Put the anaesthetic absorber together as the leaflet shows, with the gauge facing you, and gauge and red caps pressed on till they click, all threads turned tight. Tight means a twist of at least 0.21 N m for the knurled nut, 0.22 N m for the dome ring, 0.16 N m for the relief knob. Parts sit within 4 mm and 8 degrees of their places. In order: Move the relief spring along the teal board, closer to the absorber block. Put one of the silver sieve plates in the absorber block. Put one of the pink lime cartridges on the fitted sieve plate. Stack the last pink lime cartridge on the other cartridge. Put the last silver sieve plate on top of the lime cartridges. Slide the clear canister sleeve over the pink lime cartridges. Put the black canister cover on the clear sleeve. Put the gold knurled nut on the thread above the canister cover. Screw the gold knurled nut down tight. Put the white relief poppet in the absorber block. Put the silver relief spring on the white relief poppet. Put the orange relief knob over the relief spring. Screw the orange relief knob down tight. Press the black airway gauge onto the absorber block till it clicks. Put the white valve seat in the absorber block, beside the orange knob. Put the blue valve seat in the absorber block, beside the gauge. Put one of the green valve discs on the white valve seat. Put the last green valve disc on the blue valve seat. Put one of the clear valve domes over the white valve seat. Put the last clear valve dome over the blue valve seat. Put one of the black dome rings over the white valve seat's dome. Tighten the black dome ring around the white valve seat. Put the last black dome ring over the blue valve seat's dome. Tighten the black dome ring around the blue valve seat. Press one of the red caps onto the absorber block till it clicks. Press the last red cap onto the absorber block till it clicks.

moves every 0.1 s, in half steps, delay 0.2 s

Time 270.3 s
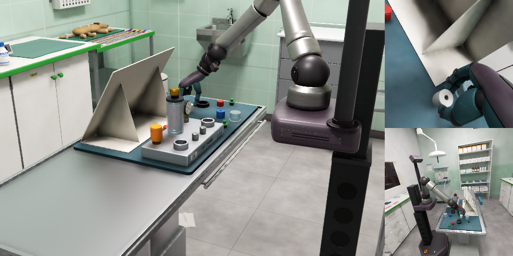C522 R498644682501600500401501488028t515527624i524569625m507569625r490540564l479539558e581529661

R495428446500512500500r500500497
R494418422500518500500i499494498r500500497l500500498
R495416402500520500500i500493498r500500497l500500498
R499416390500520500500t501513497m500493498l500500498
R502418384500518500500r500501498l500501498
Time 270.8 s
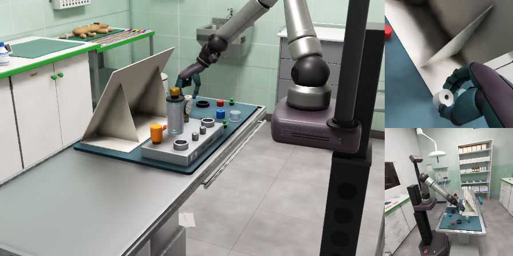C522 R497631673500600501400500496027t515527624i523569625m506569625r491540560l479539554e582517646

R504420382500514500500i499494499
R507422380500510500500
R509424379499506498500r499501499l500501499
R510428378
R511432375
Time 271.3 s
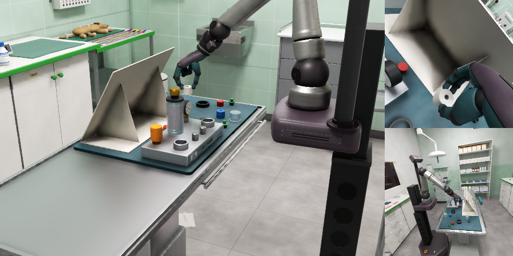C522 R497613646500600501400500507027t515527624i524569625m506568625r490541557l479540552e587505618

R510436374500496500500t500513497r500501499l500501499
R510442371498494501500
R509452369498490501500
R508462367499488498500
R503476364499484498500
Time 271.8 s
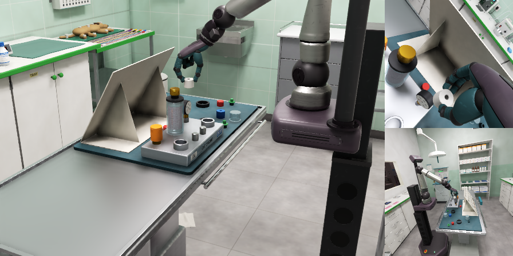C522 R499601622500600501400500506027t515527624i524569625m506568625r490542556l478542551e598503596

R499492361499482498500
R494512365500482500500
R489534371500482500500
R486548389500484500500
R486550413497488499500
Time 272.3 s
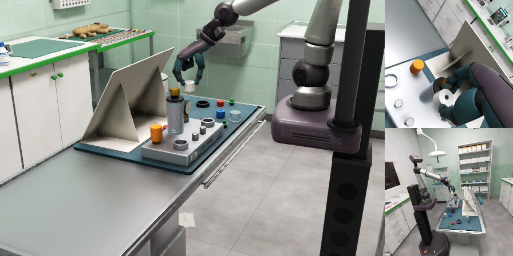C522 R499598593501600501400501494027t514527624i524569625m506568625r490542556l478542551e602504592

R486546435497492502500
R486544447497494502500
R487552451
R486566454e403516535
R483580456e395520515
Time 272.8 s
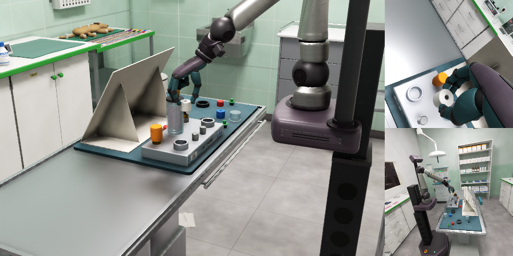C522 R495609577501600501401501487027t514527624i524569625m506568625r490542556l478542551e587504607

R487586466e399522495
R492582477501504502500e411522482
R498560489e440516482
hold
R503508501498502501500
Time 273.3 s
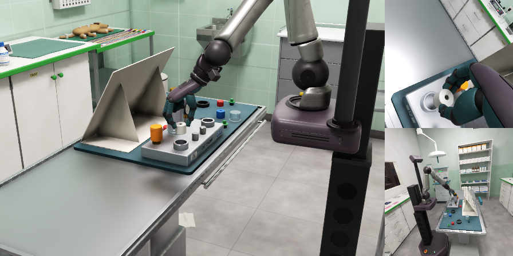C522 R492627569501600501401502487027t514527624i524569625m506568625r490542556l478542551e567508608

R503500501
hold
hold
hold
hold
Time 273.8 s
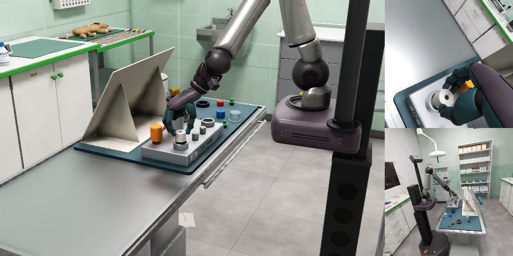C522 R492628568501600500401501488027t514527624i524569625m506568625r490542556l478542551e566509607

hold
R503498505t501513497i498493499r500501500
R504498507
hold
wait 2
R503498501497500502500
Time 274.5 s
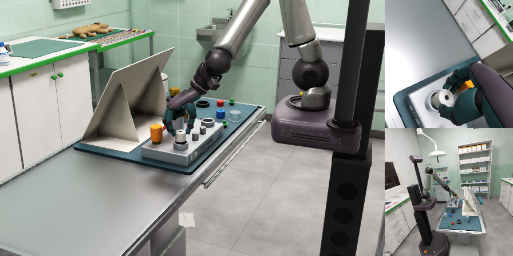C522 R492628569501600500401501488027t514527624i523568626m506568625r490543556l478542551e566508607

R503498501494500502500
R503504501
R503510501
R503516501
R503518501
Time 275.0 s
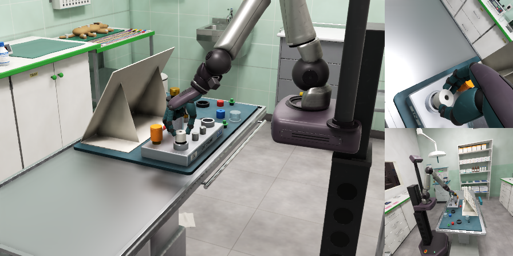C522 R492629569500600498401500488027t514527624i523568626m506568625r490543556l478542551e566509607

R504522502
R504524502
hold
R503508501
hold
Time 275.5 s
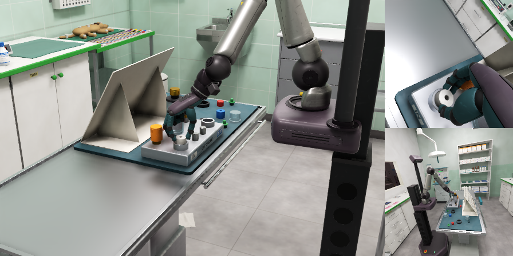C522 R493633569501600498401500488027t514527624i523568626m506568625r490543556l478542551e561511608

hold
hold
Rt501510497i500495498m501495498
R502498503500498500500t500503499i500498499m500498499
Rt500499500i500501500m500501500
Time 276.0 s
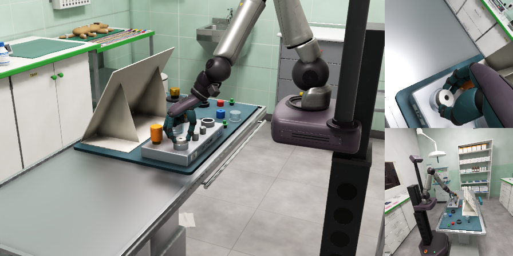C522 R492634569500600498401500488027t514526624i523568625m506568625r490543556l478542551e561511609

Rt500497500i499504500m499503500
R503498501t500496500i499505500m500505500
Rt500492500i500508500m500508500r500499502l500499504
Rt501494500i501505500m501505500r500498506l500499503
Ri501502500r500499504l501498505
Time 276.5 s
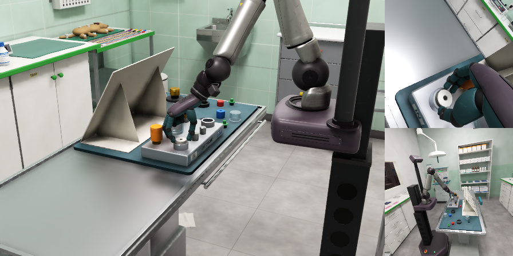C522 R492634569501600498401500488038t514521624i522574625m506574625r490543557l478541552e561511609

Rl500500503
R503496501r500500502l500500503
R503484501l500500503
R507470503r500500502l500500502
R520452513r500500502
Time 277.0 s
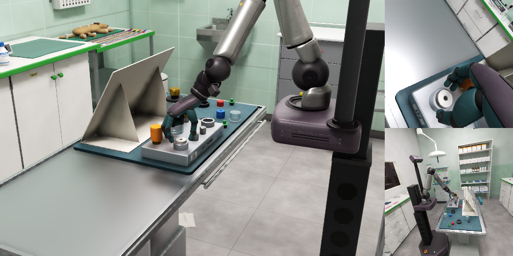C522 R492633569501600498401500488044t515517624i523576625m506576625r490541562l478540557e561510608

R537442523501502502500l501500501
R546446537r500500502
R547458546
R546470551r500499501l500499501
R542476549r500499501
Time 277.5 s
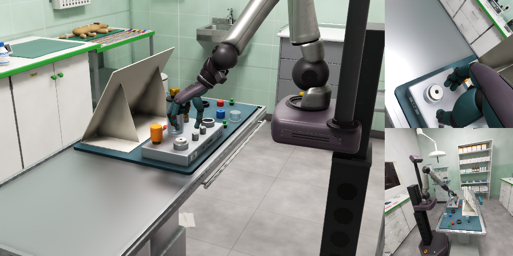C522 R500622575500600498401500488044t515517624i523576625m506576625r490541565l479540559e579505606

R534484540
R523492528
R514498522
R510498519
R510498519
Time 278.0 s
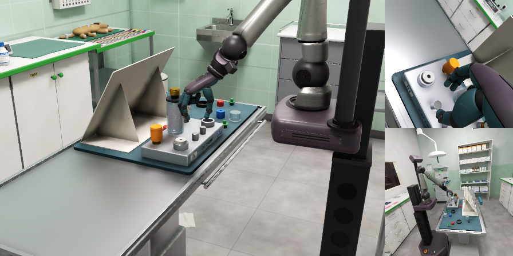C522 R505620582500600498401500488044t515517624i523576625m506576625r490540566l479539560e590503604

R512498518
R512498518
R512498518
R510498519
R512498521e513500498
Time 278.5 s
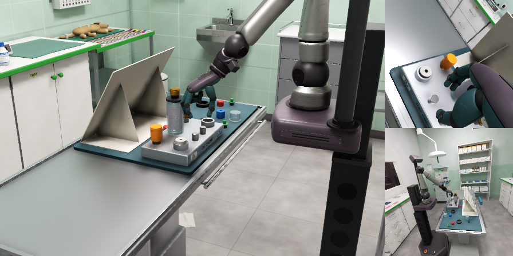C522 R507619585500600498401500488044t515517624i523576625m506576625r490540566l479539560e593503604

R512498521e513500501
R513498520
R512498518
R516498528
R528500561
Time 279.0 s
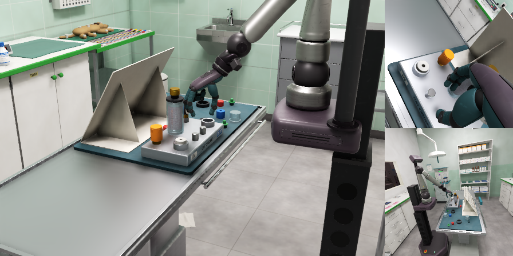C522 R509619589500600498401500488044t515517624i523576625m506576625r490540566l479539560e596503605

R540504596
R546510623500498500500
R547516632
R543522634502498499500
R539526635
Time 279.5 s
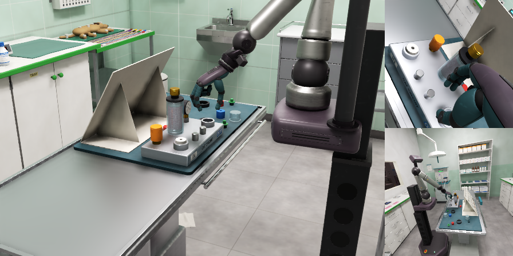C522 R516620608500600498401499488044t515517624i523576625m506576625r490540566l479539560e606507624

R536530634
R535532635503500501500e557556582
R532534635e555560576
R529534634e553566573
R526536634502502499500e549572571
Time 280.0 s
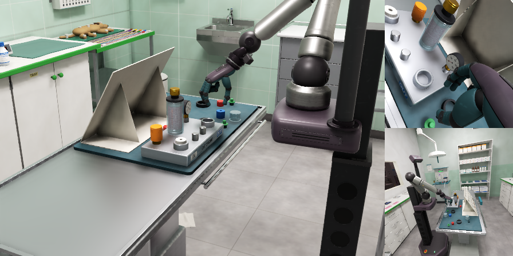C522 R524627636499600499401499487044t515517624i523576625m506576625r490540566l479539560e619519644

R523536629e545572564
R521538611503500498500e534566554
R515534588e523554545
R509524554e512534528
R505512526e503514512
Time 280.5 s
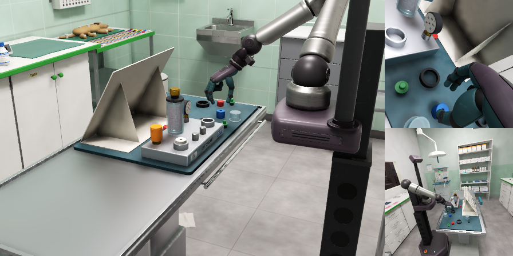C522 R528634661500600499401500487044t515517624i523576625m506576625r490540566l479539560e628534658

Re499502503
hold
hold
hold
hold
R498500497
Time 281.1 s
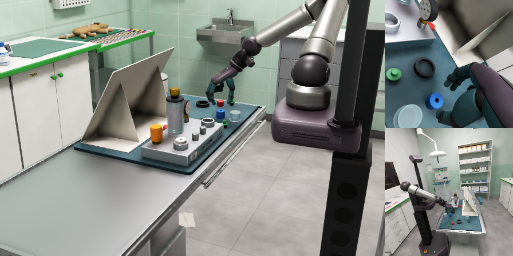C522 R529636665500600500401500487044t515517624i523576625m506576625r490540566l479539560e628536660

R497500495
hold
hold
R501498497
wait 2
R502520499
R502540499499500503500
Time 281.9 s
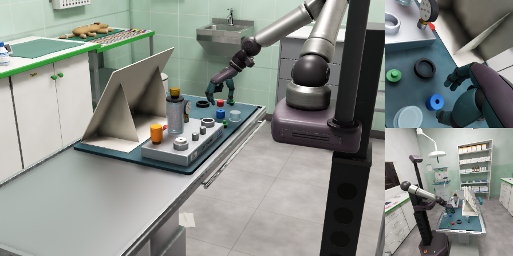C522 R528636664500600500401500487044t515517624i523576625m506576625r490540566l479539560e628535660

R502550499
R502546499
R502530499
hold
hold
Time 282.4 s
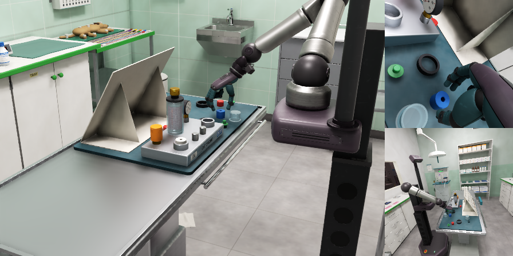C522 R529644664499600500401499487044t515517624i523576625m506576625r490540566l479539560e625539664

hold
hold
Rt500505500i500495500m500496500
R499500498
Rt500505500i500495500m500496500
Rt500504500i500496500m500496500
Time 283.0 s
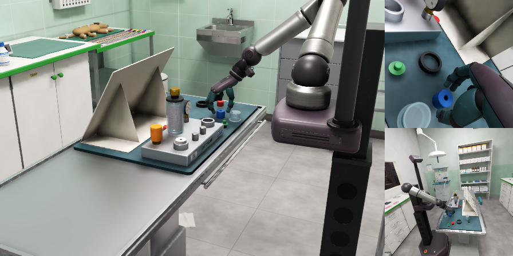C522 R528645664499600500401499487036t515521624i523572625m506573625r490540566l479539560e625539664

R502500499t500504500i500496500m500496500
Rt500504500i500496500m500496500
Rt500499500i500498500m500496500
Rt500502500m500499500
Rt500509498i500497499m500498499r500500499l500500498
Rt501515496i499495498m500496498r500500497l501500497
